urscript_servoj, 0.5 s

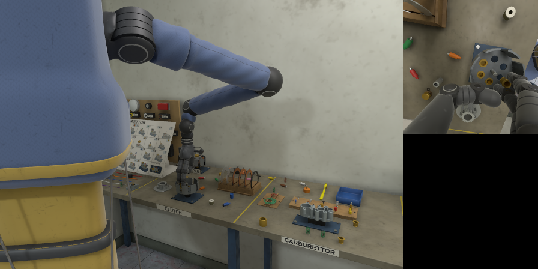R joints 54 63 -82 114 -72 -25 -15, 565 -390 89, 3 1 -100, -87 50 -2, 21, tips 0 32 125, 15 88 178, -15 63 178. Torso joints 929. Base. Camera -859 -369 632, 97 -7 -22, -8 -100 -4
servoj([0.9500, 1.0992, -1.4371, 1.9826, -1.2494, -0.4369, -0.2611])
rq_move(220)
set_thumb([0.000, 0.032, 0.125])
set_index([0.015, 0.088, 0.178])
set_middle([-0.015, 0.063, 0.178])
set_torso([0.929])
set_base([0.000, 0.000, 0.0000])

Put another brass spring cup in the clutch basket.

servoj([0.9295, 1.0906, -1.4415, 1.9599, -1.2200, -0.4507, -0.2852])
set_index([0.015, 0.073, 0.183])
set_middle([-0.015, 0.076, 0.176])
